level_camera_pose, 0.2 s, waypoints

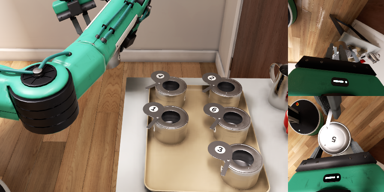R -100 538 859, -34 91 25, 59 0 81, 86. L -166 508 914, 31 94 -12, 92 -27 27, 20. Camera 663, 0 63 78, 100 0 0
R475635465466591525559500581086 L458627479531594488592473527020

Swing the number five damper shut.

R475634464466591525558499581076 L454617479530595490589476539020
